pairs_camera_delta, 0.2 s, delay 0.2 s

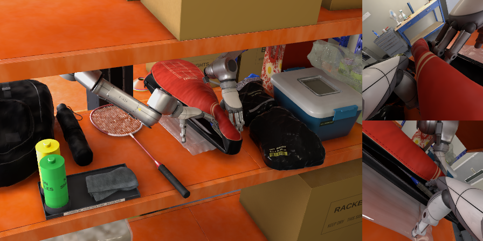R 56 48 1770, 20 83 53, 87 -40 30, 104, tips 9 -7 134, 26 136 123, 4 137 131, -15 135 123. L 182 19 1832, -11 85 52, -39 -52 76, 101, tips 9 7 133, 26 -111 134, 7 -109 135, -11 -110 132. Base. Camera 1064, 5 -83 -55

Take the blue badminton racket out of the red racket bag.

R: position x=+13 y=-7 z=+8 rotation rx=-0.3 ry=-0.9 rz=-0.2 thumb thumb_x=+0 thumb_y=+0 thumb_z=+0 index index_x=+1 index_y=+3 index_z=-2 middle middle_x=+2 middle_y=+7 middle_z=-4 ring ring_x=-1 ring_y=+5 ring_z=-3 | L: position x=-5 y=+3 z=+1 rotation rx=+0.4 ry=+0.6 rz=+0.3 grip=-1 thumb thumb_x=+0 thumb_y=+0 thumb_z=+1 index index_x=+4 index_y=+1 index_z=+1 middle middle_x=+0 middle_y=+0 middle_z=+0 ring ring_x=+0 ring_y=+0 ring_z=-1 | base forward=+0 left=+0 turn_left=+0.0
